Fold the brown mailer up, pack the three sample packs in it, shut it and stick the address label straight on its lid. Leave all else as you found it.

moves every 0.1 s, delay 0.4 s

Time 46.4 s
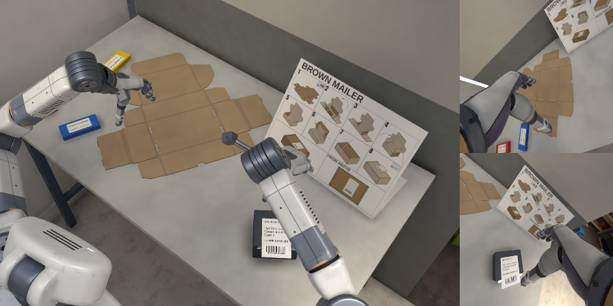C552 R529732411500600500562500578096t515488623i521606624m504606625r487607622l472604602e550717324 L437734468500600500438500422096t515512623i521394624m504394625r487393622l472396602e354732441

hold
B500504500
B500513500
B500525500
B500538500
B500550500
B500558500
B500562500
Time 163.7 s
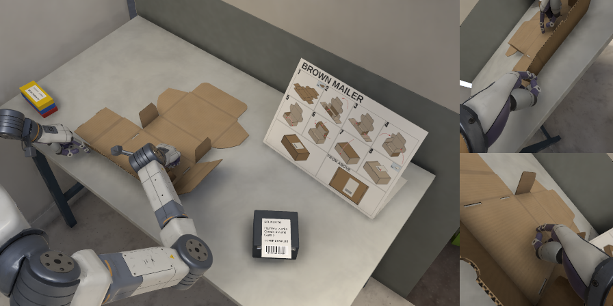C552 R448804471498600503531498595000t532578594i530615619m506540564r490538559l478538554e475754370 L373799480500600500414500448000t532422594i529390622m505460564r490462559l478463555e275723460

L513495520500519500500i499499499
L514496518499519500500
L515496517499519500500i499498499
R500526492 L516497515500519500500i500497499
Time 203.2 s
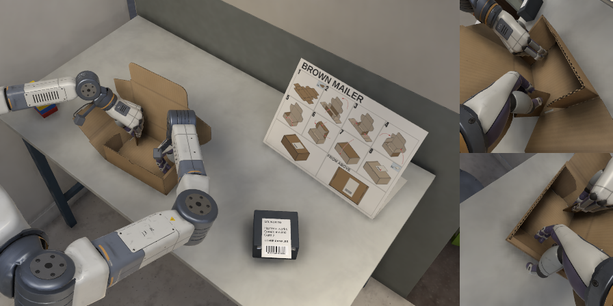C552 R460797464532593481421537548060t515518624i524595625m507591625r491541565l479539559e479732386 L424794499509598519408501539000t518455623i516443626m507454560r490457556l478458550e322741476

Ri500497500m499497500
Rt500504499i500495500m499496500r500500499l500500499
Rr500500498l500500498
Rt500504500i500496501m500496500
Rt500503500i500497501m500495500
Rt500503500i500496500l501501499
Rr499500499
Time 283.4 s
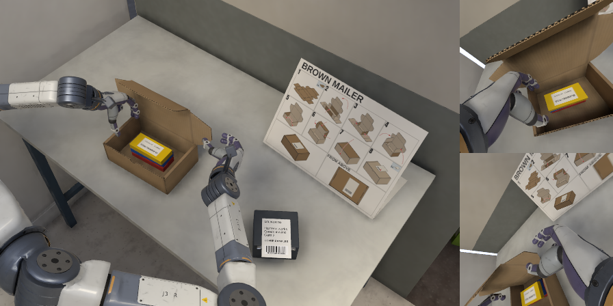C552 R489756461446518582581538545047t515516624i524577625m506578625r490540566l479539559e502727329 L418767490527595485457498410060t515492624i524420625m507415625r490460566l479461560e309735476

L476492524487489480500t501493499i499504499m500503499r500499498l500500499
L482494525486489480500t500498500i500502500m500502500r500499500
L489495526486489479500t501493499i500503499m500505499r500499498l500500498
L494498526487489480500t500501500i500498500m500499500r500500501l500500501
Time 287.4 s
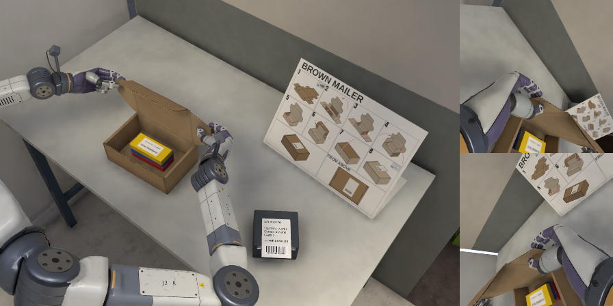C552 R483759473446518582581538545022t515528624i524564625m506565625r490540566l479539559e499734341 L414759519597518482490462408013t515469625i524440626m507441626r490460566l478461560e293741465

Rt500505500i500495500m500495500 Lt501485495i499505498m499510496r500500497l501500497
Rt500505500i500495500m501500500 Lt502481493i498506497m499511495
Rt499500500i500495500 Lt502483494i499505498r500500497l501500497
Rt500503499i499499500m500497499 Lt503483494i499505498m499512494r500500497l501500497
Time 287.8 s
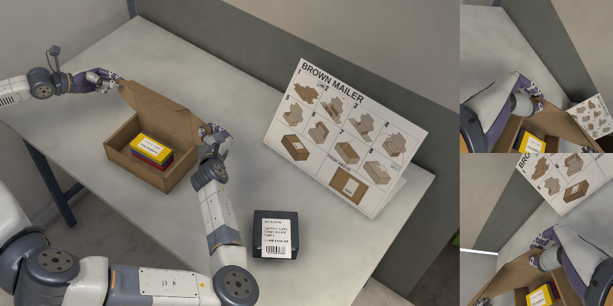C552 R483759473446518582581538545011t515534624i524558625m506560625r490540566l479539559e499734341 L414759519597518482490462408005t515466625i524447625m506443626r490460566l478461560e293741465

Rt501509496i499497498m499492497r500500498l500501499
Rt502517494i498495497m499490496r500500497l500500497 Lr500500497l500500498
Rl501500497 Lr500500497l500500498
Rt502516494i499495498m499491496r500500497l501500497
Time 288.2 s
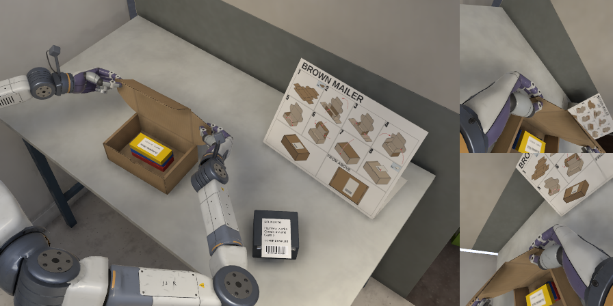C552 R483759473446518582581538545005t515536625i524553626m507560626r490540566l479539559e499734341 L414759519597518482490462408001t514463624i523450624m506444626r490460563l479461557e293741465

Rt502516494m499490496r500500497 Lr500499497l500499498
Ri499494498l500500498
Rm500490495r500500497l500500498
Lr500499499l500499499
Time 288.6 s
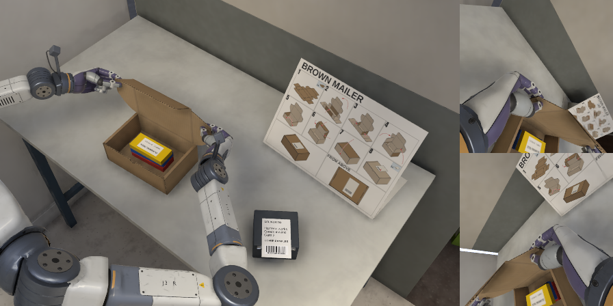C552 R482759473446518582581538545000t515539624i523551624m506558625r490540563l479539557e499734341 L414759519597518482490462408000t515463624i523451624m506444626r490460559l479460554e293741465

Rr500501497l500501498
R498500500498504499500 L500500498501497502500
R496499500497508497500 L501499496502493504500r499499499l500499499
R490498499497512496500r499501498l500501499e488523503 L502499490502488505500
R485497498496514495500e482531507 L504498485503485505500e514535479
R480496497496516494500e477535512 L505497481504483506500
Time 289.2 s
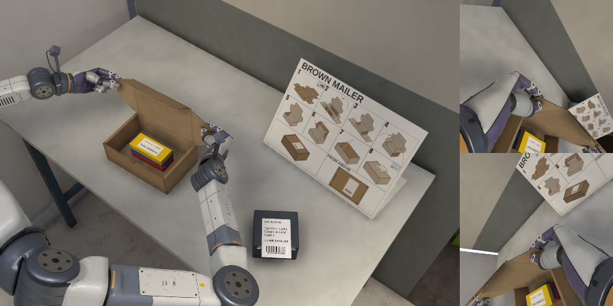C552 R482759473446518582581538545000t515539624i523551624m507558625r490540559l479540553e499734341 L414759519597518482490462408000t515463624i523451624m506444626r490459557l478459551e293741465

R476496497496517493500t502513495i498492496m499489495r500502499l500501499e473535518 L507497478504483506500t502486495i498507497m499513494r500499500
R473496499496517494500e468535524 L509497476504483506500
R474497501496516494500e465532528 L510498477504483506500
R474499502496516494500e466526532 L512500477504483506500m500510496
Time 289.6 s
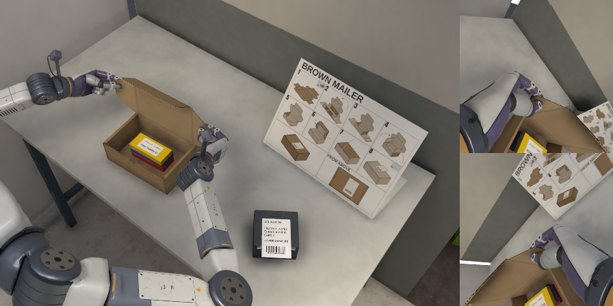C552 R480759472463526589590534527000t515542623i524552625m507559625r490541557l478541552e493745343 L414758516597526500509466406000t515461623i523450624m506444626r490458556l478458551e298754456

R474500502496517494500m499493497e469518534 L512501477504484506500
R473502500496515494500e472513531 L510503475503486506500
R473505497496512496500e476510524 L507505475502488505500
R474508492494506500500 L502509475497493506500
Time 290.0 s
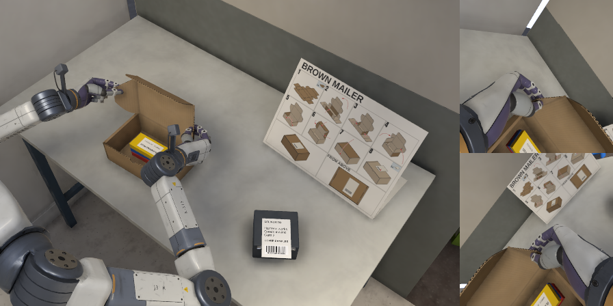C552 R473758471485533593596527506000t515541623i524553625m507556624r490543556l478542551e483755350 L416758509592533522532473409000t516462624i523450624m505447625r490457556l478458551e307764450

R477511489491501505500 L498512476492499506500
R480516488491498507500 L496516478491502505500
R483519488493497506500 L495519481491503504500
R486522488495497505500t504513495m499490495e491511487 L494521483493503503500
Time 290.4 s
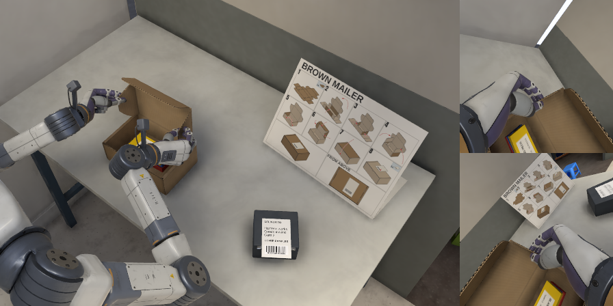C552 R465759469509539592597519483000t515540623i524555625m506557625r490543556l478542551e472761361 L418758501582538543553481417000t516462624i523449624m506446626r490457556l478458551e320772443

R488524489496497504500e487515484 L494522485495503503500
R490526490497497503500e488514483 L494525486
R493525491i496486495m500492497e494510484 L495524489
R497521492e499505486 L495520494498502500500t505485495i497512495m499509495
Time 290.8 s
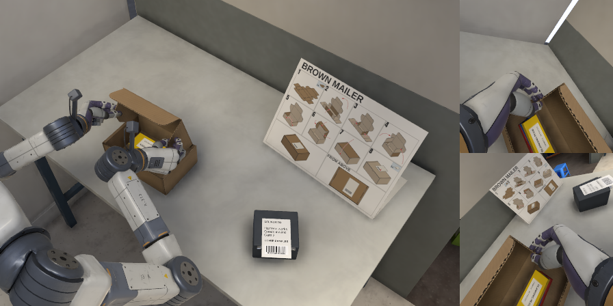C552 R457765463508549587595523478002t514540623i525557626m506558625r490543556l478542551e467766360 L414765492577549541556477421001t513462624i523447625m506445626r490457556l478458551e319775438

R499515494t503515494i496486494m500494497 L495514498
R500508497 L497508499
hold
hold
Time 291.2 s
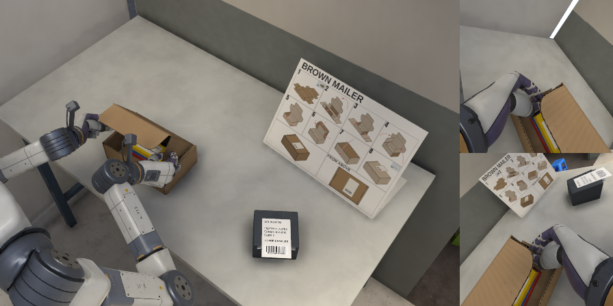C552 R455773458506551586594525479002t515539624i524556625m506556624r490543556l478542551e464770354 L411773487577551539556476421001t514463624i523447625m506446626r490457556l478458551e315776434

hold
Rt503513496i499491497m499496499 Lt502492497i499506497m500504498
Rt503511497i499492497m499497499 Lt499500500i500501500m500501500
Rt502510497 Lt500502500i500498500m500498500
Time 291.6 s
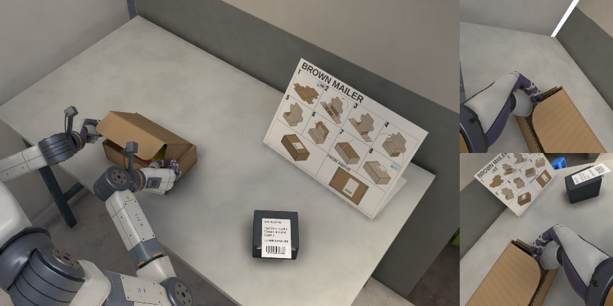C552 R455777456506551586595525479001t515539623i522554625m507556624r490543556l478542551e464770351 L410777487577551538556475421000t514463624i523448625m505447625r490457556l478458551e312776433

Rt502509498i499492497m500498499 Lt500504500i500496500m500495500
Rt502508498i499493497 Lt501510500i501486501m500488500r500501502l500501501
Lt501517500i500481500m500482500r500503503l501503503
Lt501513500i500482499m500487499r500502506l500501504
R499501501t502507498m499499500 Li500489500m501489500r500501504l501502504
Li500496500m501495500l501501506
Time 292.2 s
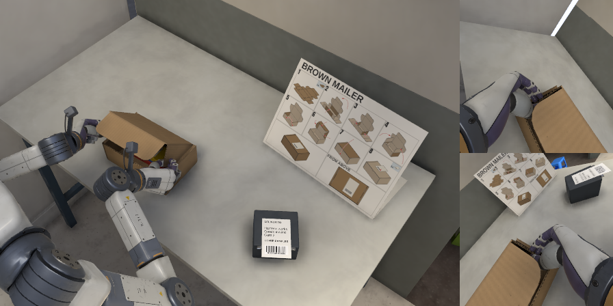C552 R455777456505551586595525479002t515538624i523555625m507556625r490543556l478542551e464770351 L410777487577552537555475420011t514468624i523442625m505442625r490457556l478458551e311775433

Lr500500502
Li500501500r500500502
Lr500500502
Rt501506498 Lr500500502
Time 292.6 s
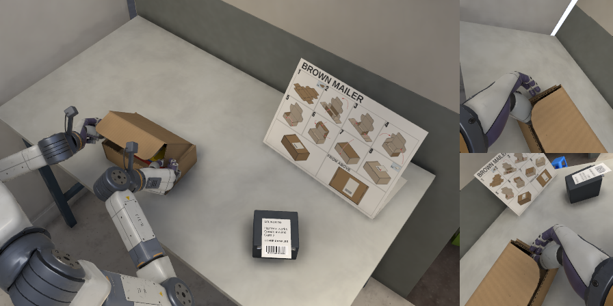C552 R455777456505551586595525479002t515538624i523555625m506556625r490543556l478542551e464770351 L410777487577552537555475420041t515481624i523424625m506426625r490459562l479461556e311775433

Ri499493498 Lr500500502
Lr500500502
hold
L497498499
L493496497
L488492495e488495501
L482489493e483493501
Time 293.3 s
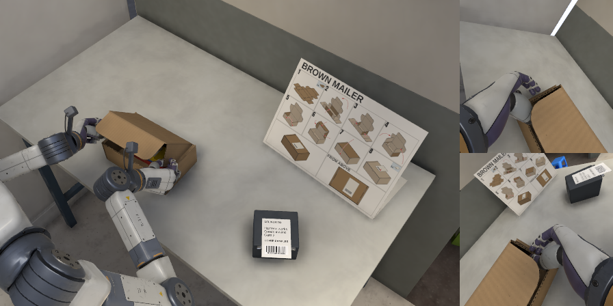C552 R455777456505551586595525480002t515538624i524554625m506556625r490543556l478542551e464770351 L410777487577552537555475420041t515481624i523425625m506425625r490460566l479461559e311775433

L476486498e477490502
L471487509e472486505
L474486518500503502500e471481514
L481484521500508506500e475476524
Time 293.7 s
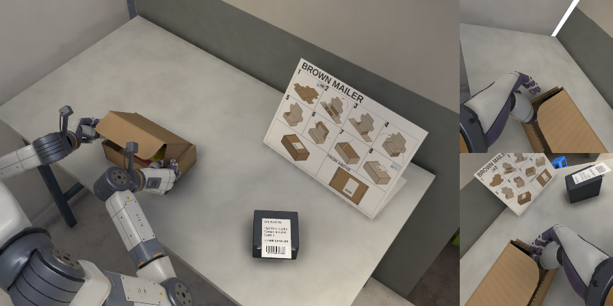C552 R455777456505551586595525480002t515538624i524554625m506556625r490543556l478542551e464770351 L406774485577552537555475420041t515481624i523425625m506425625r490460566l479461559e309775433

L493482519499514510500e485473534
L503479517499518514500e495471541
L510479515499521517500
L512478513499523518500
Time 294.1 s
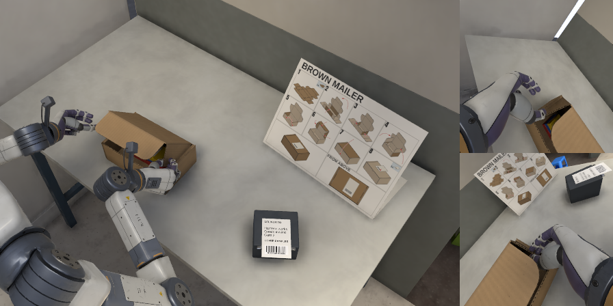C552 R455777456505551586595525480002t516538624i524554625m506556625r490543556l478542551e464770351 L396769489577553535553476419041t515481624i523425625m506425625r490460566l479461559e298769435

L513479511498523518500
L515480508498523517500
L517482504498523517500
L518483501499523518500
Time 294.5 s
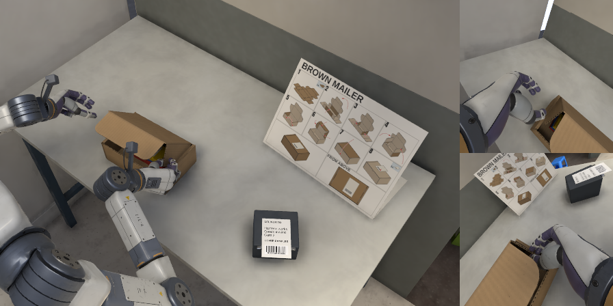C552 R455777456505551586595525480002t515538624i524554625m506556625r490543556l478542551e464770351 L398760495569571511530485406041t515481624i523425625m506425625r490460566l479461559e296755455

L519484498499523518500
L521485496499523517500
L523486494499523517500
L523487492499523517500
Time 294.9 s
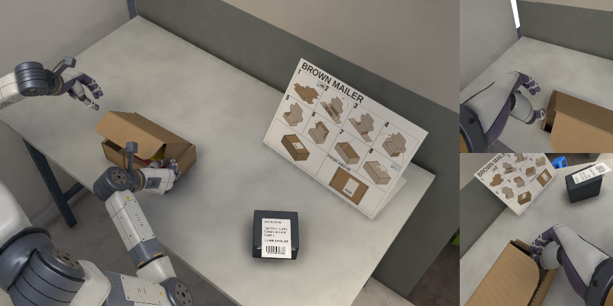C552 R454777456505551586595525480002t515538624i524554625m506556625r490543556l478542551e464770351 L403753497552585491506487401041t515481624i523425625m506425625r490460566l479461559e303747465

L525489490498521517500
L528493487499520515500e541476514
L533498484499519514500e538470514
L536503481499516513500e538469511
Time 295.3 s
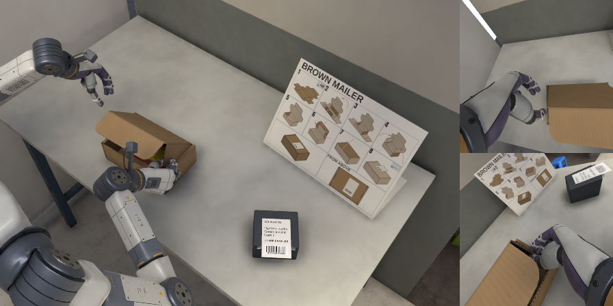C552 R454777456505551586595525480002t515538624i524554625m506556625r490543556l478542551e464770351 L411747494520595476473482405041t515481624i523425625m506425625r490460566l479461559e323739477

L535505480499513510500e537475506
L530505483500510507500e531482502
L519504489500507505500e521490500
L508502495
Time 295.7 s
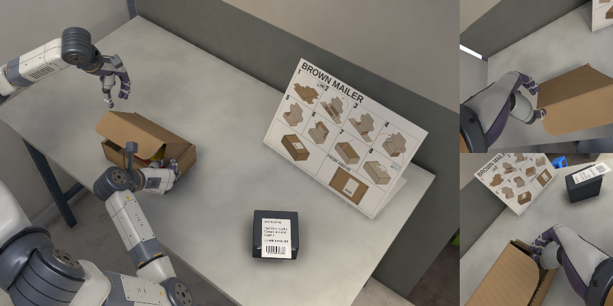C552 R454777456505551586595525480002t516538624i524554625m506556625r490543556l478542551e464770351 L421746488495596473455474414041t515481624i523425625m506425625r490460566l479461559e335731482

hold
hold
L497505498501500498500t500506500i500494500m500494500
L496509494503501498500t500507500i500493500m500493500
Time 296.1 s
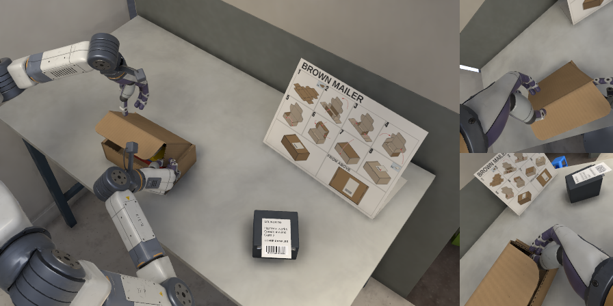C552 R455777456505551586595525480002t516538624i524554625m506556625r490543556l478542551e464770351 L432747482482595474448468421041t515481624i523425625m506425625r490460566l479461559e349722483

L494514491504501498500
L493517490503501497500
Rt500507498 L494519492502500498500
L496518495
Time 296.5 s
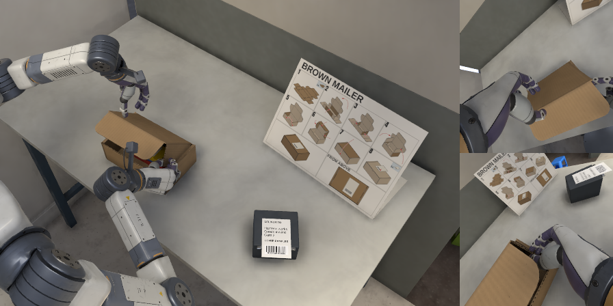C552 R455777456505551586595525480002t515538624i524554625m506556625r490543556l478542551e464770351 L431749481483596476447470421050t515485624i523421625m506420625r490460566l479461559e348724483

L498514497
L499511498
L499506499
hold
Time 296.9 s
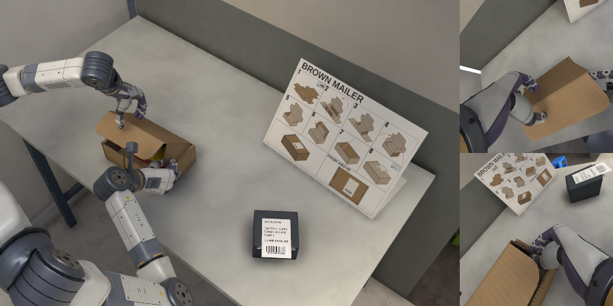C552 R454777456505551586595525480002t515538624i524554625m506556625r490543556l478542551e464770351 L429756477486597479446475420055t515488624i523419625m506418625r490460566l479461559e344728482

hold
Rt500505498i498495498
Rt500502500i499498500m500499500
Rt500499500i500501500m500501500
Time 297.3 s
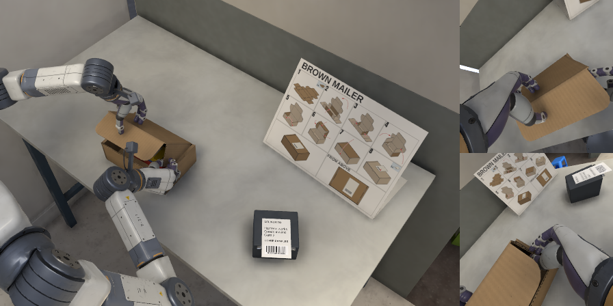C552 R454777456505551586595525480003t515537624i524554625m506556625r490543556l478542551e464770351 L428759477486597479446474420055t515488624i523419625m506418625r490460566l479461559e343730482

Rt500497500i501503500m500504500
Rt500495500i501506500m500506500
Rt501484500i501520500m500514500r500498504l501498502
Rt500487500i499516499r500499503l500499502
Rt500491500i499510500r500498507l501498506
Rt500498500i499501500r500500504l500499503
Rr500499503l501498504
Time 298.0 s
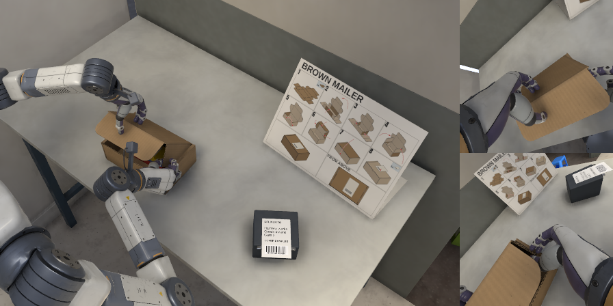C552 R454777456504551586595525480017t515531625i525562626m506563625r490543557l478542551e464770351 L428759477486597479446474420055t515488624i523419625m506418625r490460566l479461559e343730482

Rr500500502l500499503
Rr500500502
Rr500500502 Lt500501500
Rr500500502l500500501
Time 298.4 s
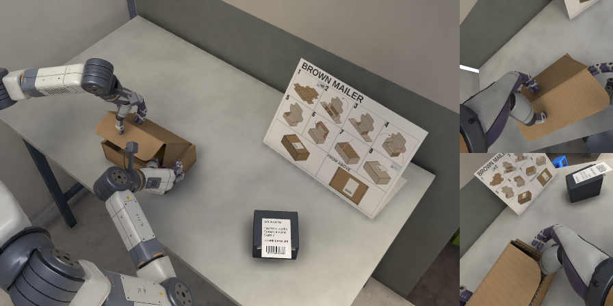C552 R454777456504551586595525480034t515522625i524572626m506571625r490541563l479539558e464770351 L428759477486597479446474420055t515488624i523419625m506418625r490460566l479461559e343730482

R500500499
R500497495r500499501 Lt501501500
R500494490
R500490484
R502488478
R513486476e515494480
R524487478499499499500e522489476 Lt500500501
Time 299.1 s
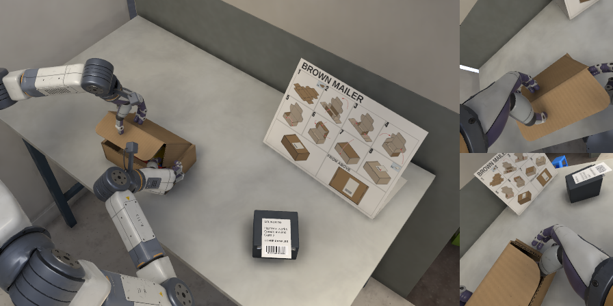C552 R454776455504551586595525480034t515522625i524572626m506571625r490540566l478539559e465770350 L428759477486597479446474420055t515489624i523419625m506418625r490460566l479461559e343730482

R529489486498494496500e527483476
R527491494497487493500e530479476 Lt500499500
R522491504496481490500e532475480
R518493510495477488500e531472484 Lt500499499
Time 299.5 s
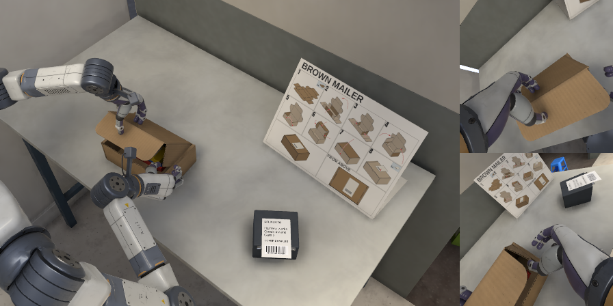C552 R456772448504552586595525480034t515522625i524572626m506571625r490540566l478539559e468770345 L428759477486597479446474420056t516489624i523419625m506418625r490460566l479461559e343730482

R517494513494475486500e530469487
R516494513494475486500e527469489
R515494514494475486500e524469492 Lt499499500
R514495515494475486500e522469496
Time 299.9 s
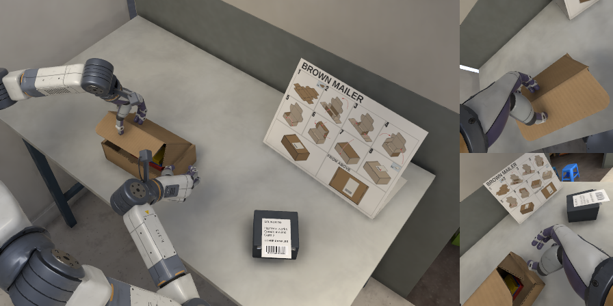C552 R467768444495555583599516495034t515522625i524572626m506571625r490540566l478539559e480761335 L428759477486597479446474420056t515489625i523419625m506418625r490460566l479461559e343730482

R512497517494474486500e520470501
R510498518494474486500e517471506
R508500520494475487500e515471512
R506502522494475487500e514471518
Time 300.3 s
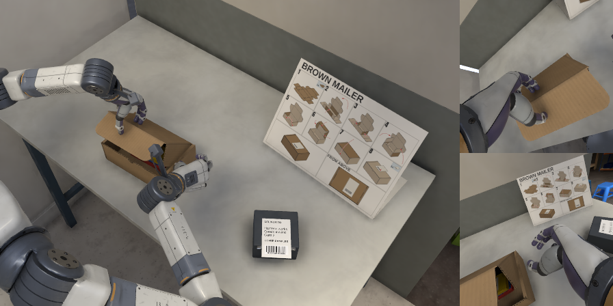C552 R473766450479564574596498529034t515522625i524572626m506571625r490540566l478539559e491749331 L428759477486597479446474420055t515489624i523419625m506418625r490460566l479461559e343730482

R503504524494474486500e512471524
R501504526495474486500e510469529
R500505527495475486500
R499507528494475486500 Lt500499500
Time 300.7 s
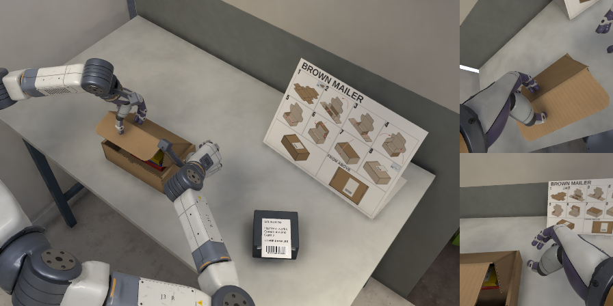C552 R476765456469575558577484562034t515522625i524572626m506571625r490540566l478539559e498737334 L428759477486597479446474420055t515488624i523419625m506418625r490460566l479461559e343729482

R498508528494475486500
R498507528494475486500 Lt500498501
R496508528494476486500
R493508529495476486500
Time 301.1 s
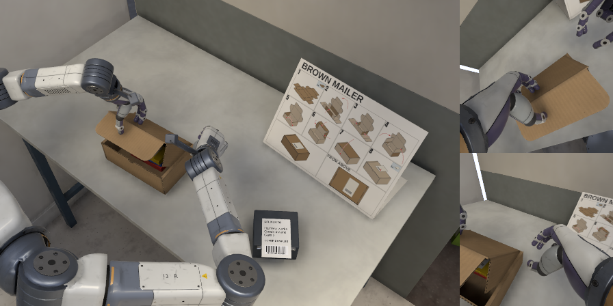C552 R477768467467587537541478588034t515522625i524572626m506571625r490540566l478539559e502720350 L428759477486597479446474420055t515488624i523419625m506418625r490460566l479461559e343730482

R487509529495476487500
R482510528495478488500 Lm500501500
R476511528496480489500
R471512528496482490500 Lt501500499
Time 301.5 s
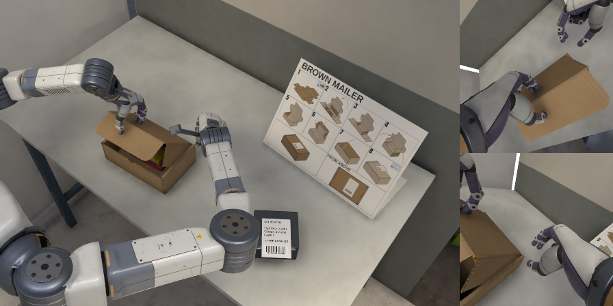C552 R476771478475595519504481598034t515522625i524572626m506571625r490540566l478539559e498714368 L428759477485597479446474420055t515488625i523419625m506418625r490460566l479461559e343730482

R467513528496483490500
R465513528497484491500
R471516522498487492500
R478519515498491494500
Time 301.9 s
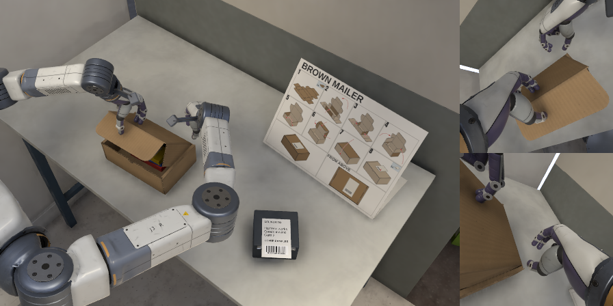C552 R469776490487599507471490595034t515522625i524572626m506571625r490540566l478539559e486718386 L428759477485597479446474420055t515488625i523419625m506418625r490460566l479461559e343730482

R487522506
R493521499500499499500
R497514495 Lt499499500
R497506494e508499495
